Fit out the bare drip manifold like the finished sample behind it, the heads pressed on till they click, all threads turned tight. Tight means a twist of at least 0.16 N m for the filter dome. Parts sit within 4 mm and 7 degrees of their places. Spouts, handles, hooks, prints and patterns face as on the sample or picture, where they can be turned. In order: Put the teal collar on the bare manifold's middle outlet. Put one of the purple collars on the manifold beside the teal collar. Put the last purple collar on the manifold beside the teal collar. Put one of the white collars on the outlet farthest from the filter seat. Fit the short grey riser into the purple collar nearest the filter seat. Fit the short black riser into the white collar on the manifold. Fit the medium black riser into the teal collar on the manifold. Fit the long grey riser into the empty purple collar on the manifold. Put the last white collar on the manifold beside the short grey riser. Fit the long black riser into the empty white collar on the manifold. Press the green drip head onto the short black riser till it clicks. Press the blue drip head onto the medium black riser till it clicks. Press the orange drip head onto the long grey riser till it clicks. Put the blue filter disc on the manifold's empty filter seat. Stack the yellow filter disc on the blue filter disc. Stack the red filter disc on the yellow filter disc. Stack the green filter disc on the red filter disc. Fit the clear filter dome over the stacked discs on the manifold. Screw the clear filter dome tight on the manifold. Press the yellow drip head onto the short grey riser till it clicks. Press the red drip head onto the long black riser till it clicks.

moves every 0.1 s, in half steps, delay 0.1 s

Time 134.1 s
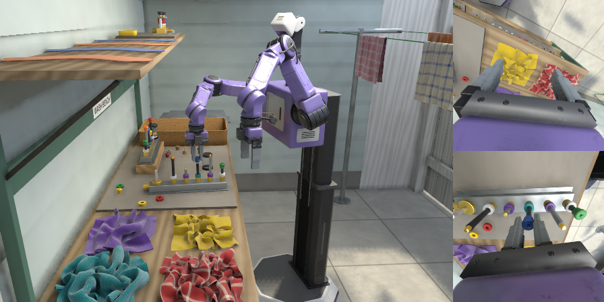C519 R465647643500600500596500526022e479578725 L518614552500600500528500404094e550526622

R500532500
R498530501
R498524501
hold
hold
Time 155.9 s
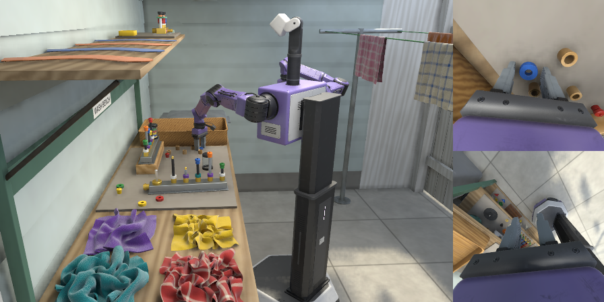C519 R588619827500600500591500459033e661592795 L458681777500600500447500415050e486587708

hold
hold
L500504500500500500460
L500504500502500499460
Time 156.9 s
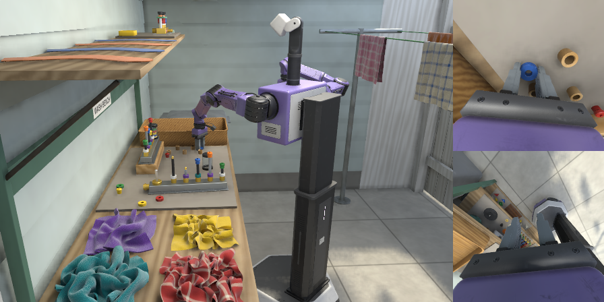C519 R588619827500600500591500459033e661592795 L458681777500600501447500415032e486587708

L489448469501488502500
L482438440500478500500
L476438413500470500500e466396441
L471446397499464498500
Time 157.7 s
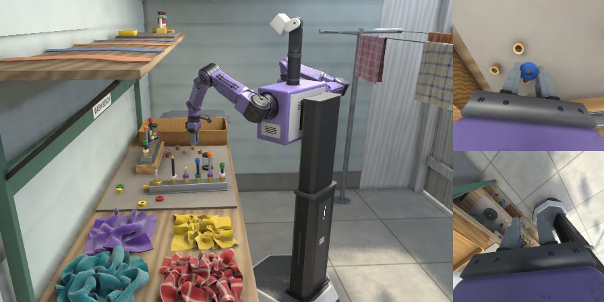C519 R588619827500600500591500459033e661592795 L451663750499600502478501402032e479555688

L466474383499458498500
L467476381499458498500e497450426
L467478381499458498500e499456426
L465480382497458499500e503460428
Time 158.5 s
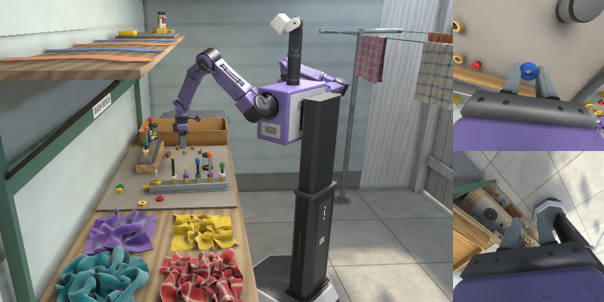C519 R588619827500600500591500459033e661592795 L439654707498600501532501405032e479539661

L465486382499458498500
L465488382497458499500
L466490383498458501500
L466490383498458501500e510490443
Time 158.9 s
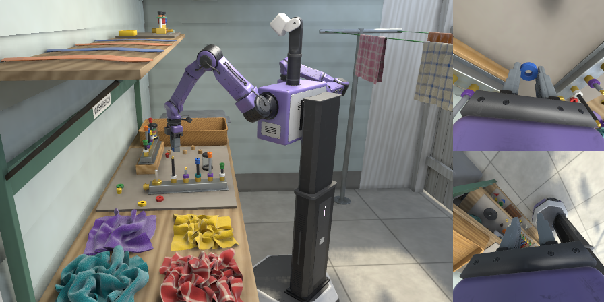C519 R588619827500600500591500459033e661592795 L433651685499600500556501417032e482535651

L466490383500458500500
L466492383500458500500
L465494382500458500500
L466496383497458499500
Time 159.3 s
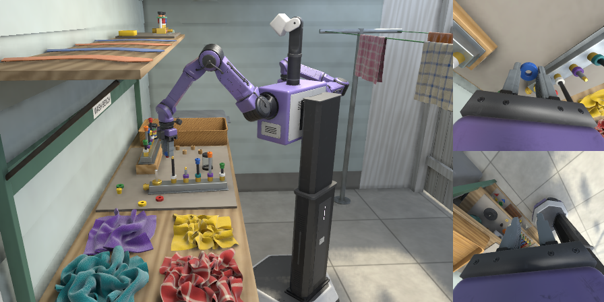C519 R588619827500600500591500459033e661592795 L427649663499600501576501435032e483535640

L470500388497460499500
L472504399498462501500e496508483
L477510422500472500500e492510491
L484512446498482501500e491510494
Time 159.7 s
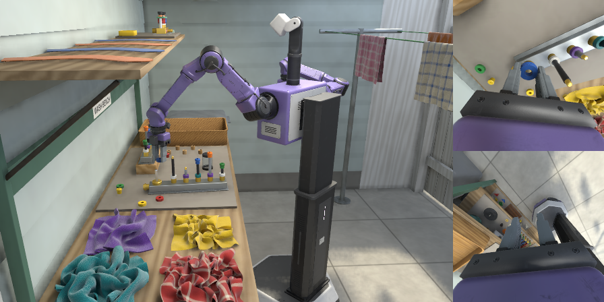C519 R588619827500600500591500459033e661592795 L422649643499600500590501457031e482537636

L491510472498490501500e493506497
hold
hold
hold
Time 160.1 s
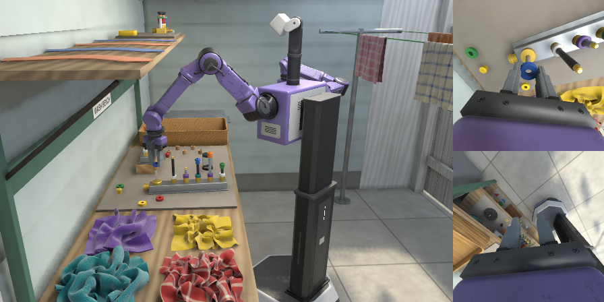C519 R588619827500600500591500459033e661592795 L420650638499600500593501463031e481538635

hold
hold
L499502503
hold
hold
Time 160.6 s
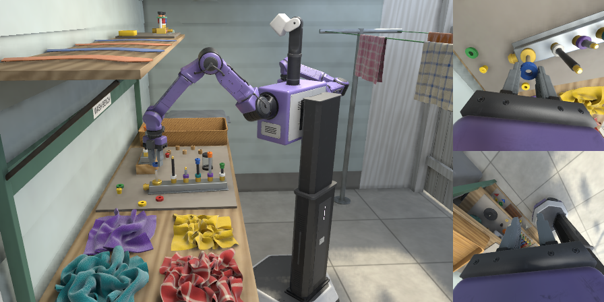C519 R588619827500600500591500459033e661592795 L420650638499600500593501462031e481537636

hold
hold
L498514497
L497528495501500497500
L497534495
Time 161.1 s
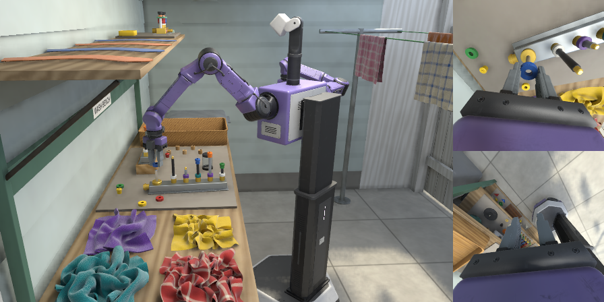C519 R588619827500600500591500459033e661592795 L420652638500600500593500462031e480539635

L498532497
L499534498
L500542500
L501552502
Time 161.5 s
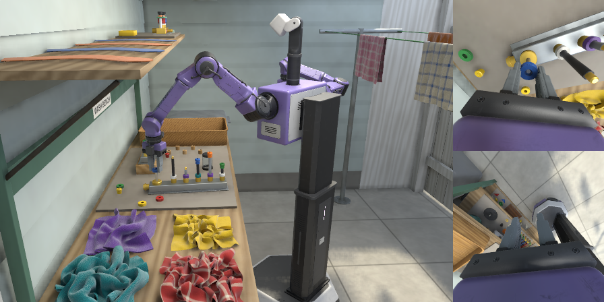C519 R588619827500600500591500459033e661592795 L420658637500600500593500462031e477542635

L500558500
L500550500
L500536500
L500520500
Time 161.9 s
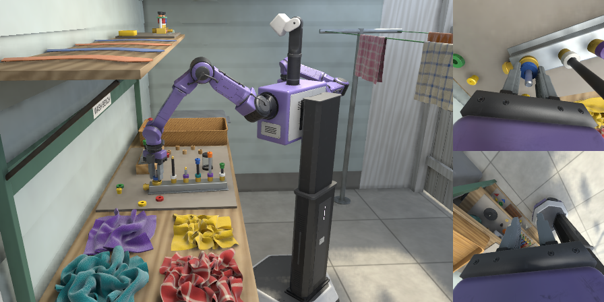C519 R588619827500600500591500459033e661592795 L420667638501600500593499462031e472547636

hold
hold
hold
hold
L500502500500500500511
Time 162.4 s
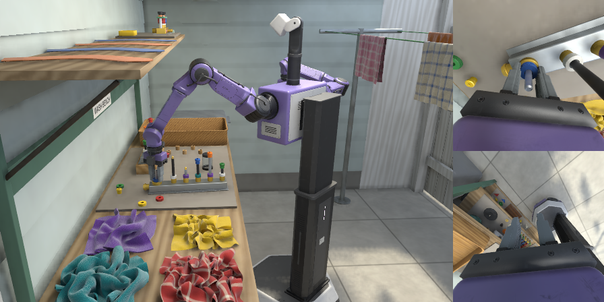C519 R588619827500600500591500459033e661592795 L420668638500600500593500462031e472548636

hold
hold
hold
L500494500
L500478500
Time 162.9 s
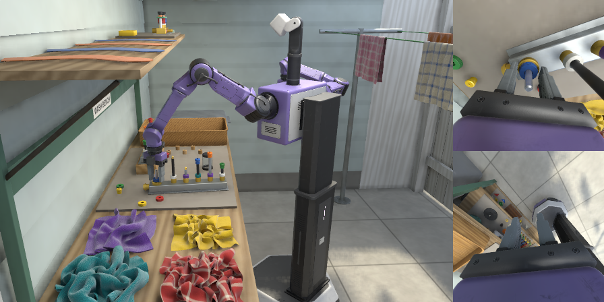C519 R588619827500600500591500459033e661592795 L420668638500600500593500462042e472548636

L499454496
L498430489e536462486
L493424471502500499508
L485434441e528478474
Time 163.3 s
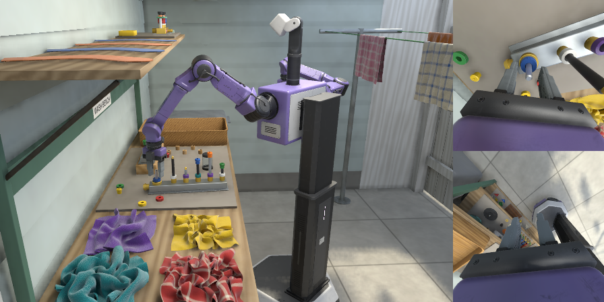C519 R588619827500600500591500459033e661592795 L419659636500600500593500462042e478542634

L477468414e505498485
L470508400e484522487
L468544401e470546472
L469564406e467562457
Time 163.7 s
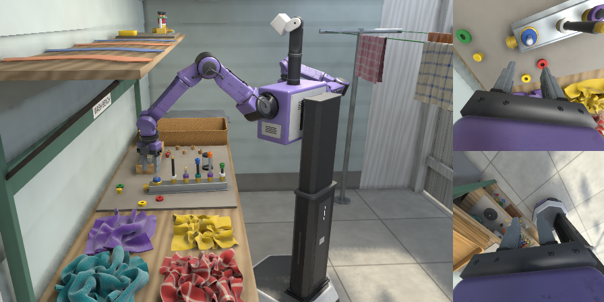C519 R588619827500600500591500459033e661592795 L415654621500600501593500462050e476545629

L476574416e469570453
L480578427
L485572448
L489558469
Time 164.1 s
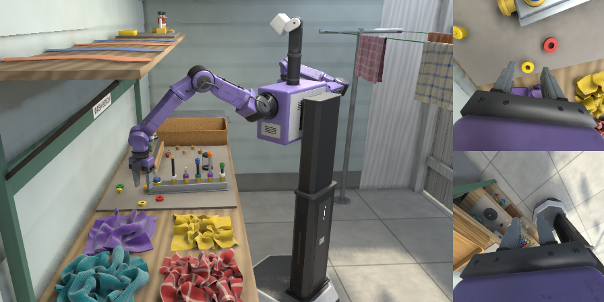C519 R588619827500600500591500459033e661592795 L411667606501600501593499462050e471558621

L493538486
L498520494
hold
hold
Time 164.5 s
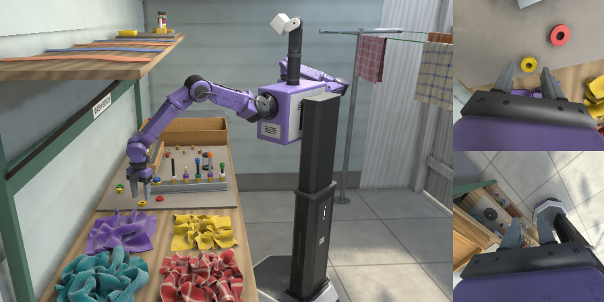C519 R588619827500600500591500459033e661592795 L410673603501600501593499462050e469562620

hold
hold
L498518501498500501500
L500532500
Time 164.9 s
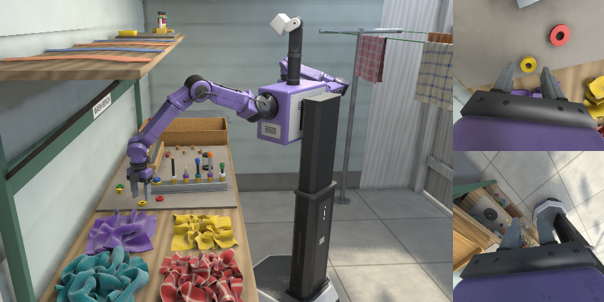C519 R588619827500600500591500459033e661592795 L410674603500600500593500462050e469563620

L502542499
L500540500
L500526500
L500512500
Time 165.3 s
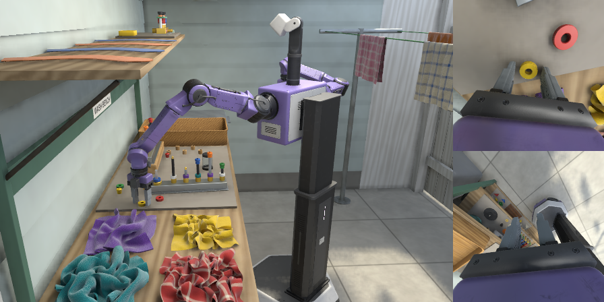C519 R588619827500600500591500459033e661592795 L410680603500600500593500462050e468567620

hold
L500502500
L500502500500500500460
L500502500500500500460
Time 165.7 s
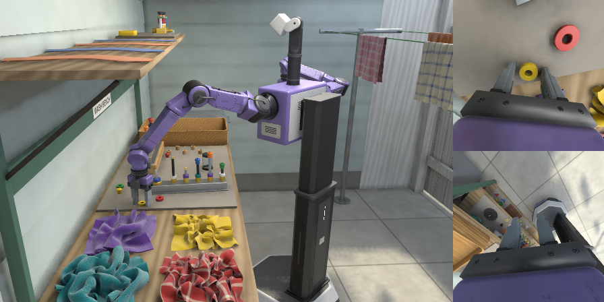C519 R588619827500600500591500459033e661592795 L410681603500600500593500462050e468567620

L500502500500500500460
L500502500500500500490
L500502500500500500490
L500502500500500500490
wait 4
L501484502
L501464504
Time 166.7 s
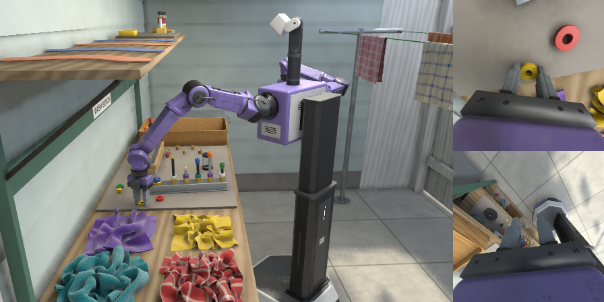C519 R588619827500600500591500459033e661592795 L410680603500600500593500462033e468567620

L503436519500496500500
L509416535500490500500
L518408557500484500500e529414541
L525410574500478500500e533414550
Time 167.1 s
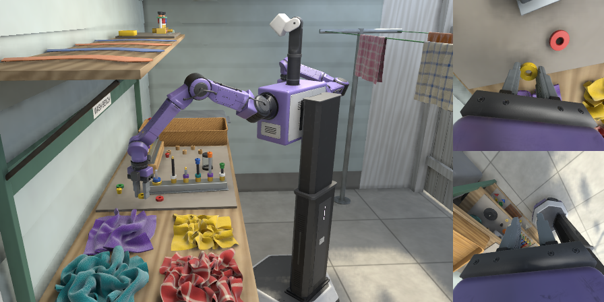C519 R588618827500600500591500459033e661592795 L411668607499600500594500466033e471554625

L529420588500474500500e535420561
L530432597499472498500e535430568
L531446602501470497500e532442570
L530460600502472499500
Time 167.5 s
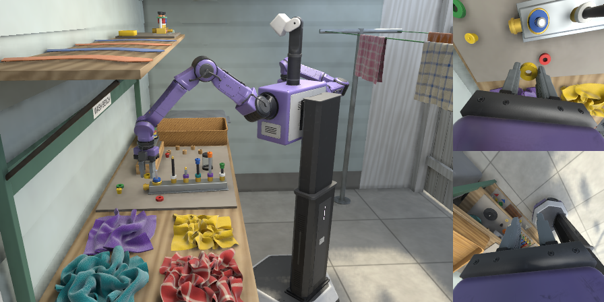C519 R588619827500600500591500459033e661592795 L416653623499600499598501482033e478541637

L523482578502478499500
L516502554502484499500
L509510528
hold
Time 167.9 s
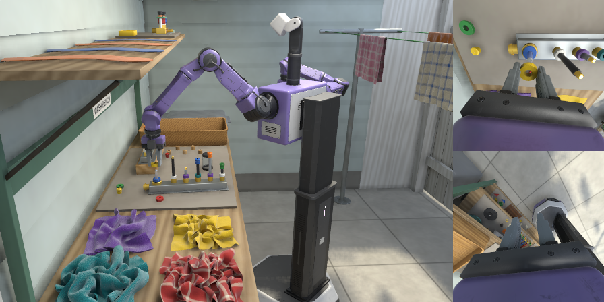C519 R588619827500600500591500459033e661592795 L420650637500600499600500495033e480537645

hold
hold
hold
L501514502
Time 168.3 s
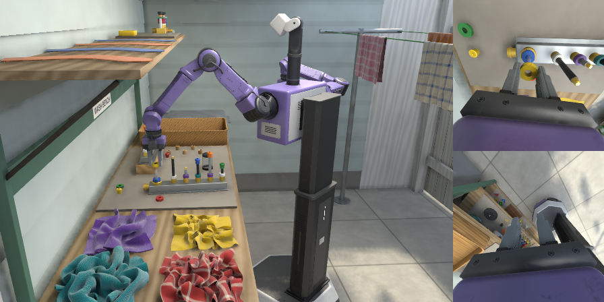C519 R588619827500600500591500459033e661592795 L420650637500600500600500496033e480537645

L499526503
L498532501
L498530501
L500530500
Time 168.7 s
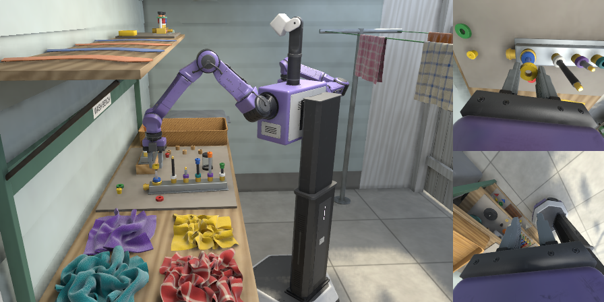C519 R588619827500600500591500459033e661592795 L420654638500600500600500496033e477540645

L500532500
L502542499
L500548500
L500544500
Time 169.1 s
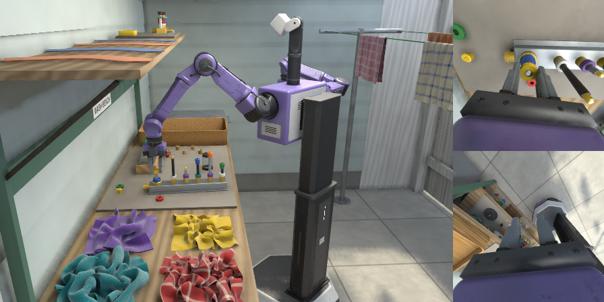C519 R588619827500600500591500459033e661592795 L420660638500600500600500496033e474543645

L500532500
hold
hold
hold
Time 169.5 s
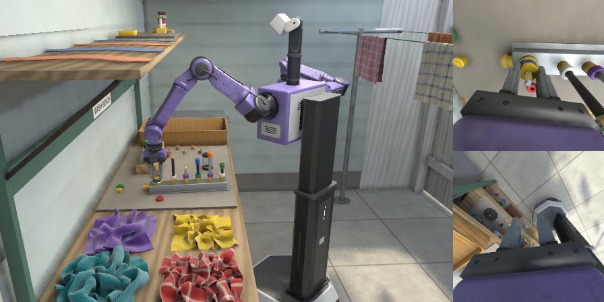C519 R588619827500600500591500459033e661592795 L420665638500600500600500496033e472546645

hold
hold
L500502500500500500510
hold
hold
